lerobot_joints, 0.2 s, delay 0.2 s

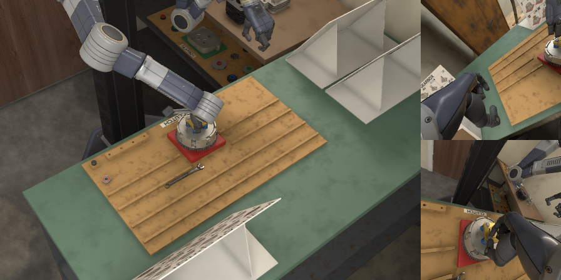R joints 8 86 -125 50 -32 80 56, 461 -47 107, -3 2 -100, -86 51 3, 0, tips 17 35 107, 18 56 108, 6 43 74, -10 40 66, -22 39 60. L joints -6 3 27 136 12 -103 -15, 363 259 202, 0 0 -100, -100 0 0, 24, tips 16 -20 106, 16 -74 108, 6 -44 74, -10 -40 66, -22 -39 59. Torso joints 632. Base. Camera 1306 -699 1303, -49 42 -76, 61 79 3
{"right_j1.pos": 8.1, "right_j2.pos": 86.1, "right_j3.pos": -125.3, "right_j4.pos": 49.8, "right_j5.pos": -32.2, "right_j6.pos": 79.9, "right_j7.pos": 55.5, "right_grip.pos": 0, "right_thumb_x.pos": 17.0, "right_thumb_y.pos": 35.0, "right_thumb_z.pos": 106.5, "right_index_x.pos": 18.5, "right_index_y.pos": 56.3, "right_index_z.pos": 108.2, "right_middle_x.pos": 6.2, "right_middle_y.pos": 43.3, "right_middle_z.pos": 74.3, "right_ring_x.pos": -10.2, "right_ring_y.pos": 40.2, "right_ring_z.pos": 65.8, "right_little_x.pos": -21.5, "right_little_y.pos": 38.8, "right_little_z.pos": 59.8, "left_j1.pos": -5.5, "left_j2.pos": 2.8, "left_j3.pos": 27.0, "left_j4.pos": 135.9, "left_j5.pos": 12.1, "left_j6.pos": -102.9, "left_j7.pos": -15.1, "left_grip.pos": 25, "left_thumb_x.pos": 16.1, "left_thumb_y.pos": -20.2, "left_thumb_z.pos": 106.4, "left_index_x.pos": 16.3, "left_index_y.pos": -74.4, "left_index_z.pos": 107.9, "left_middle_x.pos": 6.2, "left_middle_y.pos": -43.9, "left_middle_z.pos": 73.9, "left_ring_x.pos": -9.7, "left_ring_y.pos": -40.5, "left_ring_z.pos": 66.1, "left_little_x.pos": -21.5, "left_little_y.pos": -39.0, "left_little_z.pos": 59.5, "t1.pos": 632.1, "forward.pos": 0.0, "left.pos": 0.0, "turn_left.pos": 0.0}

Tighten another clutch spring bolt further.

{"right_j1.pos": 18.6, "right_j2.pos": 88.4, "right_j3.pos": -125.5, "right_j4.pos": 63.8, "right_j5.pos": -28.3, "right_j6.pos": 60.0, "right_j7.pos": 74.8, "right_grip.pos": 0, "right_thumb_x.pos": 18.3, "right_thumb_y.pos": 38.2, "right_thumb_z.pos": 104.4, "right_index_x.pos": 19.6, "right_index_y.pos": 51.9, "right_index_z.pos": 105.4, "right_middle_x.pos": 6.2, "right_middle_y.pos": 43.3, "right_middle_z.pos": 71.7, "right_ring_x.pos": -10.2, "right_ring_y.pos": 40.2, "right_ring_z.pos": 63.7, "right_little_x.pos": -21.0, "right_little_y.pos": 39.3, "right_little_z.pos": 58.3, "left_j1.pos": -5.5, "left_j2.pos": 2.8, "left_j3.pos": 27.0, "left_j4.pos": 135.9, "left_j5.pos": 12.1, "left_j6.pos": -102.9, "left_j7.pos": -15.1, "left_grip.pos": 25, "left_thumb_x.pos": 16.1, "left_thumb_y.pos": -20.1, "left_thumb_z.pos": 106.4, "left_index_x.pos": 15.9, "left_index_y.pos": -74.5, "left_index_z.pos": 108.2, "left_middle_x.pos": 6.2, "left_middle_y.pos": -43.9, "left_middle_z.pos": 74.0, "left_ring_x.pos": -9.8, "left_ring_y.pos": -40.5, "left_ring_z.pos": 66.2, "left_little_x.pos": -21.3, "left_little_y.pos": -39.0, "left_little_z.pos": 59.5, "t1.pos": 632.1, "forward.pos": 0.2, "left.pos": 0.0, "turn_left.pos": 0.0}
